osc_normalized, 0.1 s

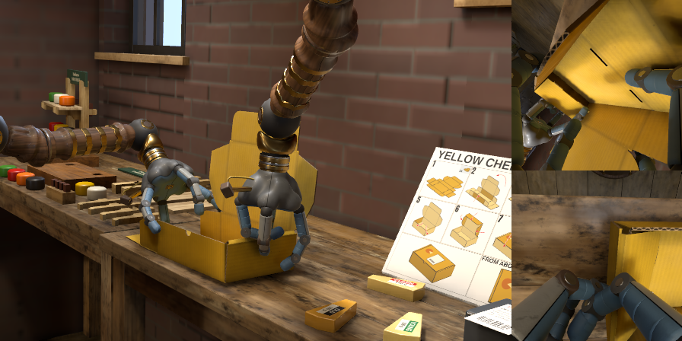R 602 -157 52, -5 4 -100, 70 72 -1, 79, tips 0 15 159, -24 -1 112, 7 114 175, -44 0 179. L 613 127 65, 2 -78 -62, -1 62 -78, 92, tips 0 64 177, 94 -4 180, 0 -47 179, -100 -3 178. Base. Camera -273 -1224 452, 61 77 -16, 79 -62 4

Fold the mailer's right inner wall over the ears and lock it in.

[-0.003, 0.009, -0.008, 0.073, 0.010, -0.004, 0.36, 0.000, 0.000, 0.000, -0.027, 0.008, -0.028, 0.000, 0.000, 0.000, 0.000, 0.000, 0.000, -0.001, -0.003, 0.001, 0.000, 0.000, 0.000, -0.16, 0.000, -0.060, 0.016, 0.027, 0.042, -0.016, 0.000, 0.000, 0.000, 0.000, 0.000, 0.000, 0.000, 0.000, 0.000]
